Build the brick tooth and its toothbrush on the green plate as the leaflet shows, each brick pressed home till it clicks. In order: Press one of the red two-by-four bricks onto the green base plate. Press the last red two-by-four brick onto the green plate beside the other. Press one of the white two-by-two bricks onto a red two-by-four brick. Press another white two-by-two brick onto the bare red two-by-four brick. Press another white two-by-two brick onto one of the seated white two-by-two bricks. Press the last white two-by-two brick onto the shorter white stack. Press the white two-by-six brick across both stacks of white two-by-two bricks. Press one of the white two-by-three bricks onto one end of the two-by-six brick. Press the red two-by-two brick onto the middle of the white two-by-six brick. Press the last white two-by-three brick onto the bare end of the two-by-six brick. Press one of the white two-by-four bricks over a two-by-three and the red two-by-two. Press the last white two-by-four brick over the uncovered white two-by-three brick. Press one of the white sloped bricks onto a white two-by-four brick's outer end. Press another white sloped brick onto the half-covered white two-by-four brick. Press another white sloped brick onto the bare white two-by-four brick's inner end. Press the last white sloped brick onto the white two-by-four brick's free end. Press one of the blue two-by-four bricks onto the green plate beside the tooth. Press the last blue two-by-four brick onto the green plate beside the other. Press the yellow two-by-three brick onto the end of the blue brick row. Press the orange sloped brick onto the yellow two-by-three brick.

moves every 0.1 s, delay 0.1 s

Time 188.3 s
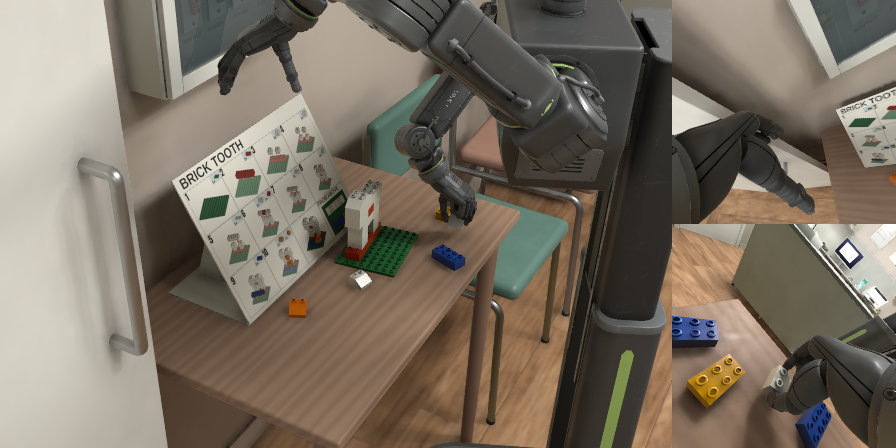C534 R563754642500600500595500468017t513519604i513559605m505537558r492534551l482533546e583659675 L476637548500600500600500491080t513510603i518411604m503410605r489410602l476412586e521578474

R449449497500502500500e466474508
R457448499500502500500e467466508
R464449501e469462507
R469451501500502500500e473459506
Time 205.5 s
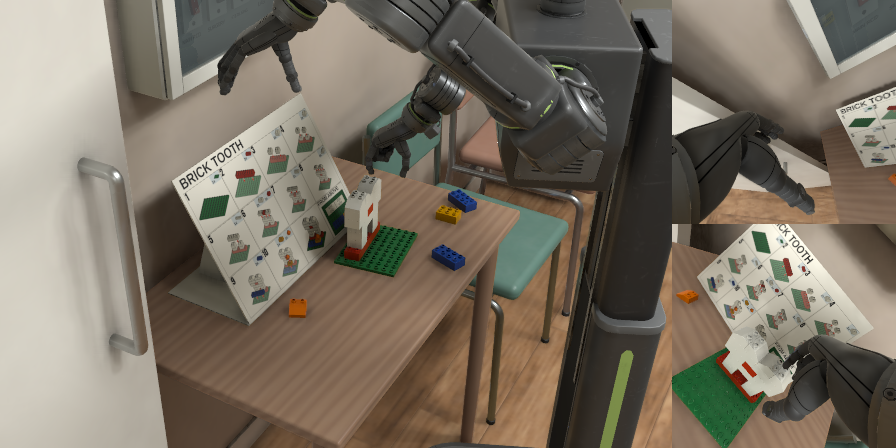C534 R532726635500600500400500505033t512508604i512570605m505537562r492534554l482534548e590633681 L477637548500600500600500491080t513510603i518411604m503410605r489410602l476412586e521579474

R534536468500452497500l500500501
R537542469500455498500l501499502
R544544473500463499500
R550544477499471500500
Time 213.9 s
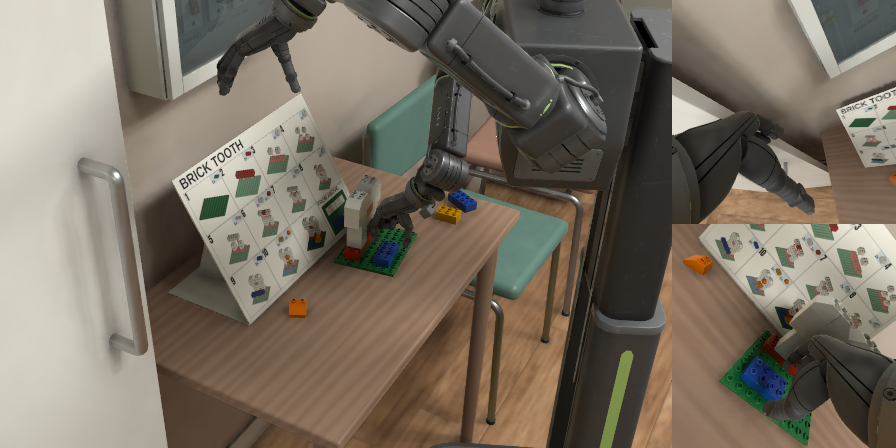C534 R534753624501600502406500534034t512508604i512571605m505537559r492534551l482533547e571660674 L476638548500600500600500491080t513510603i518411604m503410605r489410602l476412586e521578474

R538485559499481501500l500500501
R525491564499479500500m500500501r500500502l501500501
R501499562500479499500
R481505554500481499500
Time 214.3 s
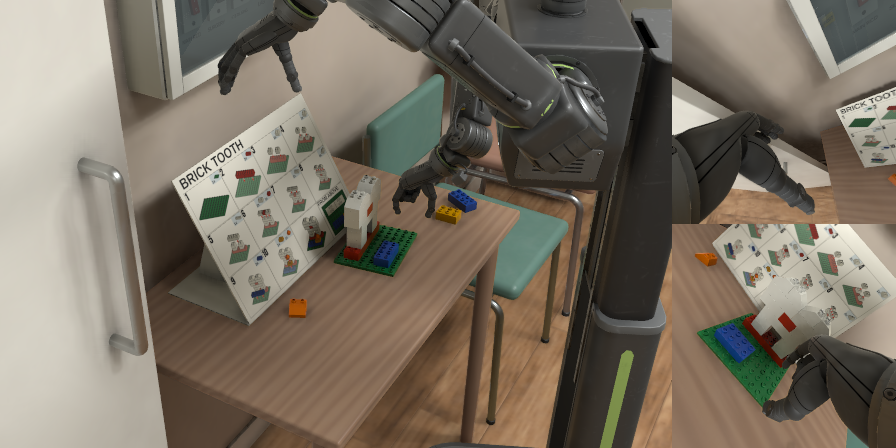C534 R544748645499600502401499511032t512509604i513570605m505537562r492534555l482534549e584642680 L477637548500600500600500491080t513510603i518411604m503410605r489410602l476412586e521578474

R474510540500486499500l500500501
R478512526500491499500
R487509513
Rl500499501
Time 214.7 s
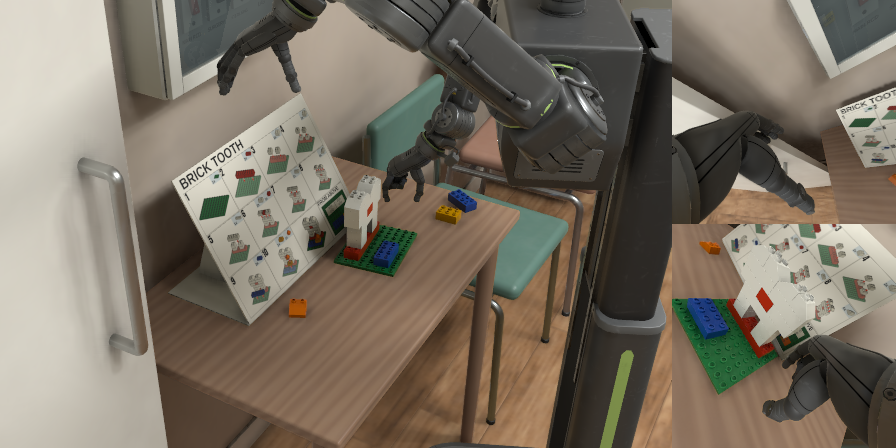C534 R537751655500600501400500499032t512509604i513570605m505537562r492534555l482534549e583641680 L476638548500600500600500491080t513510603i518411604m503410605r489410602l476412586e521578474

hold
hold
hold
hold
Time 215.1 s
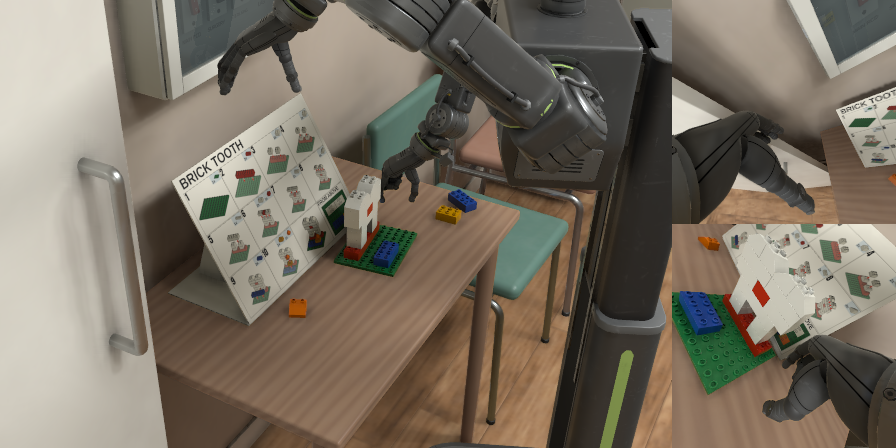C534 R536752656500600501400500498032t512509604i513570605m505537562r492534555l482533550e583641680 L476637548500600500600500491080t513510603i518411604m503410605r489410602l476412586e521578474

B497502500
B487506500
B472513499
B460519499
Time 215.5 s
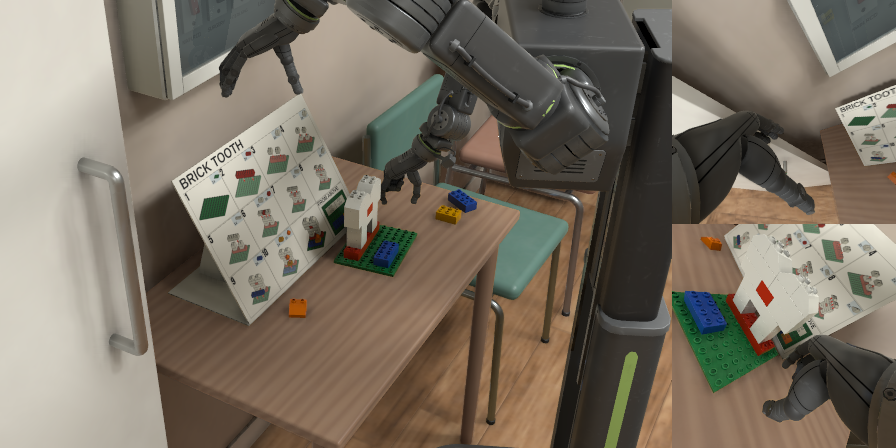C534 R543753653501600501400501498032t512509604i513570605m505537562r492534555l482533550e589641677 L482638545501600500600499491080t513510603i518411604m503410605r489410602l476412586e526578470

B452523499
B450524499
B453523498
B460519499
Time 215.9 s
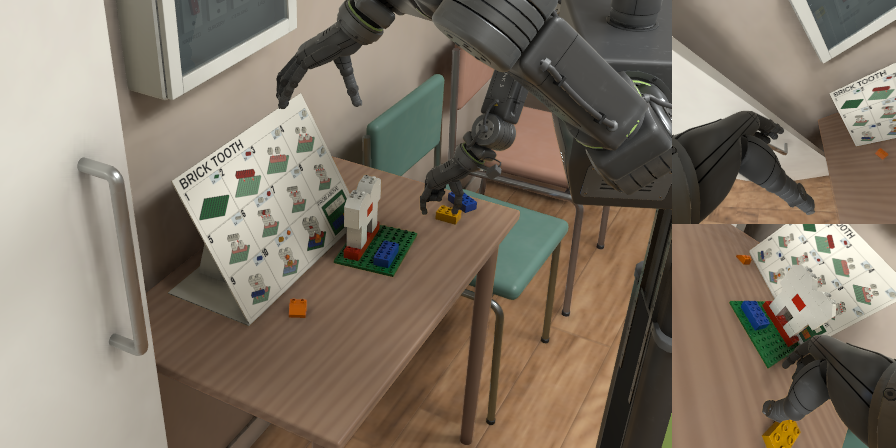C534 R565752640500600502400500499032t512509604i513570605m505537562r492534555l482533550e609641665 L505637532500600500600500490080t513510603i518411604m503410605r489410602l476412586e545578459

B472513499
B486507500
hold
hold
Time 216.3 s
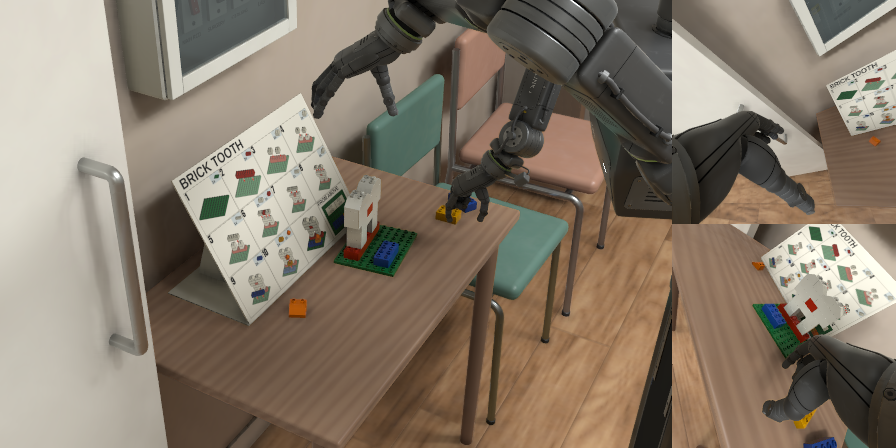C534 R569752637500600502400500499032t512509604i513570605m505537562r492534555l482533550e616642661 L509637529500600500600500490080t513510603i518411604m503410605r489410602l476412586e553578455

hold
hold
hold
hold
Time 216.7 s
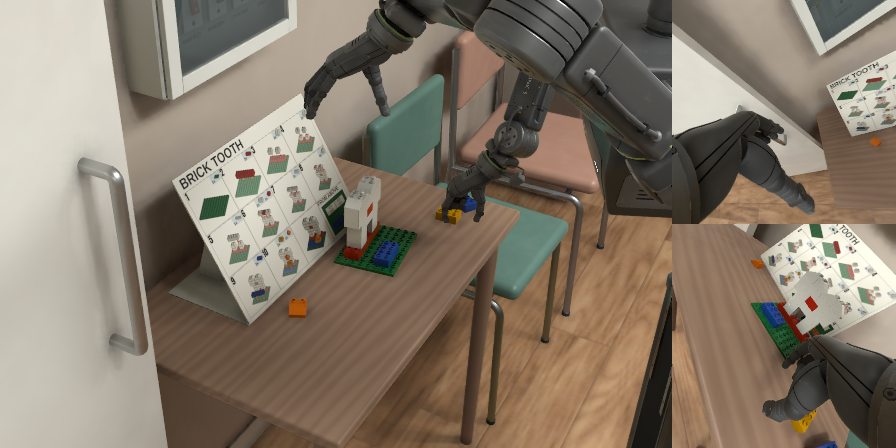C534 R569752637500600502400500499032t512509604i513570605m505537562r492534555l482533550e616641661 L508638529500600500600500490080t513510603i518411604m503410605r489410602l476412586e553578455

hold
hold
hold
hold
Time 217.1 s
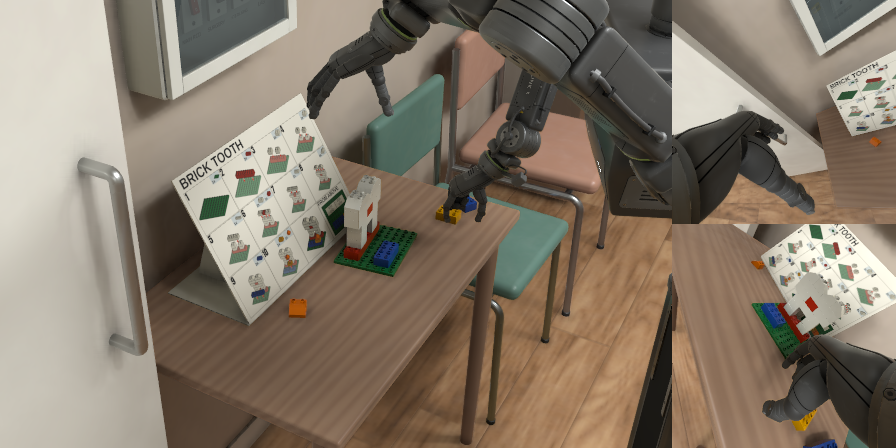C534 R569752637501600501400501499032t512509604i513570605m505537562r492534555l482533550e616642661 L508638529500600500600500490080t513510603i518411604m503410605r489410602l476412586e553578455

Re504500500
hold
Re508503499
hold
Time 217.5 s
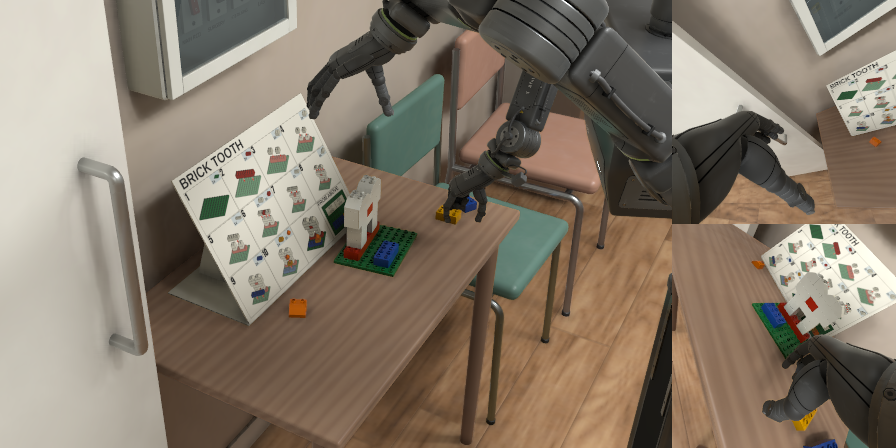C534 R569752637500600501400500499032t512509604i513570605m505537562r492534555l482533550e617642661 L509637529500600500600500490080t513510603i518411604m503410605r489410602l476412586e553578455

Re509503499
hold
Re510504499
hold
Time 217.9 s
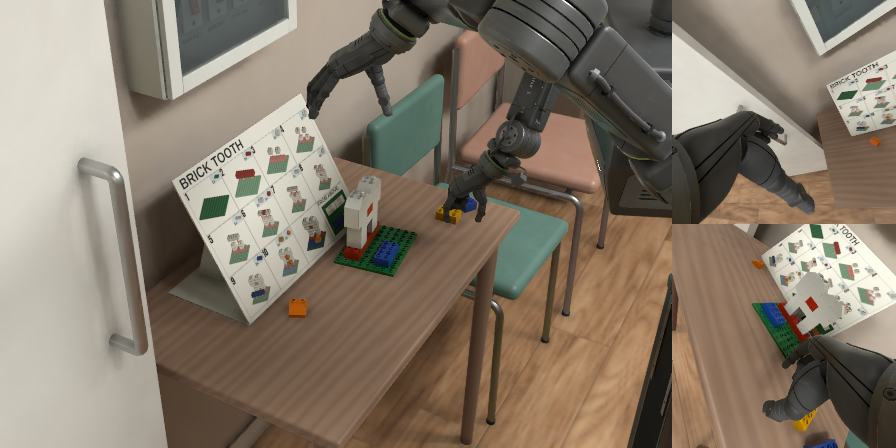C534 R569752637501600501400501499032t512509604i513570605m505537562r492534555l482533550e620643661 L509638529500600500600500490080t513510603i518411604m503410605r489410602l476412586e553578455

Re513505498
Re514507497
R501499499e516506497
Re518508496
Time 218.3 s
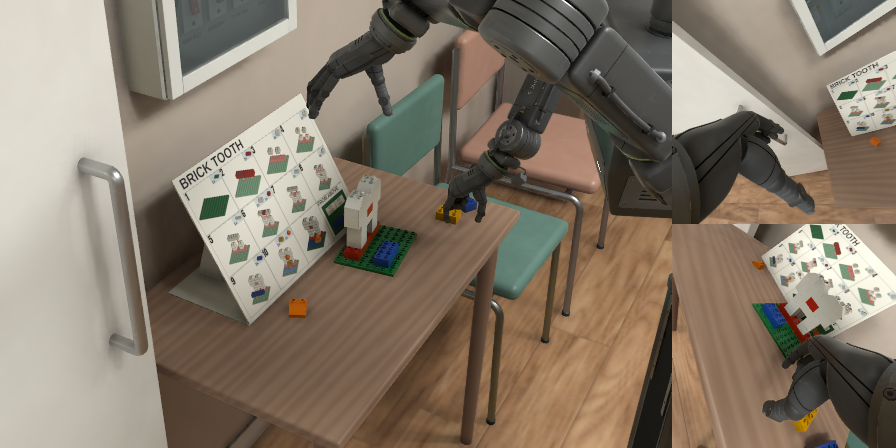C534 R569752637501600501400501499032t512509604i513570605m505537562r492534555l482533550e624644660 L509638529500600500600500490080t513510603i518411604m503410605r489410602l476412586e553578455

Re520509495
Re524512493
Re526514491
Re526514490
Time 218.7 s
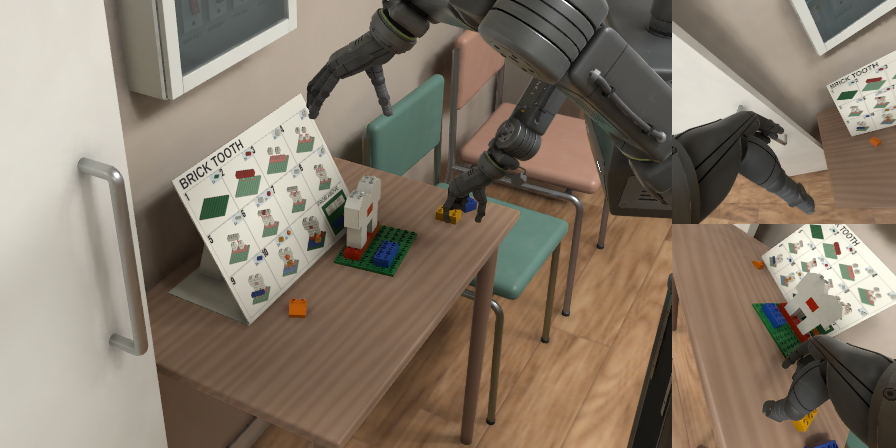C534 R569752637501600501400501499032t512509604i513570605m505537562r492534555l482533550e631648658 L509638529500600500600500490080t513510603i518411604m503410605r489410602l476412586e553578455

hold
hold
hold
hold
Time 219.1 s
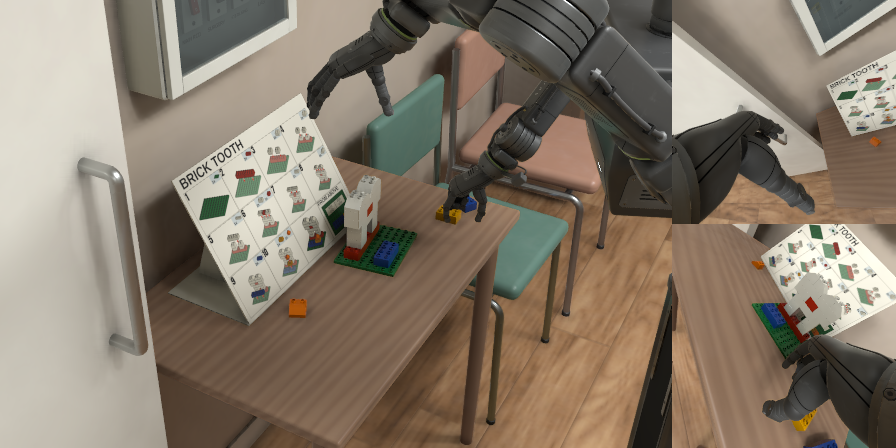C534 R569752637501600502400501499032t512509604i513570605m505537562r492534555l482533550e635650656 L509638529500600500600500490080t513510603i518411604m503410605r489410602l476412586e553578455

hold
hold
R501491500
R501483501500499500500
R501477503e499478506
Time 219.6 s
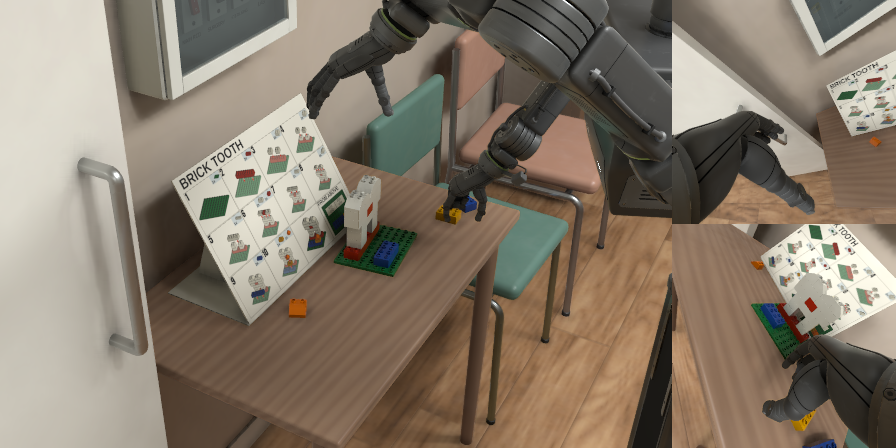C534 R569750637501600502400501499032t512509604i513570605m505537562r492534555l482533550e635648657 L509638529500600500600500490080t513510603i518411604m503410605r489410602l476412586e553578455

R501478504500498500500e516489498
R501480505500498500500e530501490
R501484506500497501500e532507487
R502487507500497501500e528508487
